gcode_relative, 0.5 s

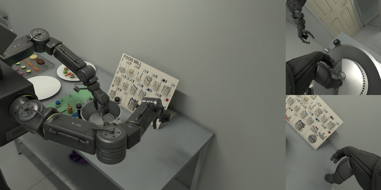R 534 -419 212, 0 0 -100, 100 9 0, 40, tips 13 13 104, 20 65 105, 5 66 105, -8 34 55, -18 33 50. L 447 -120 165, 3 3 -100, -8 100 3, 41, tips 12 -12 105, 20 -66 106, 5 -66 105, -8 -34 55, -18 -32 50. Base. Camera -224 -929 1063, 62 50 -60, 66 -75 5

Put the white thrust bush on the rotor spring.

T1 G91 G1 X0.0 Y0.0 Z0.0 A0.0 B0.0 C0.0 S40.3
T2 G91 G1 X-28.2 Y51.5 Z77.6 A-0.5 B0.5 C-8.2 S40.7
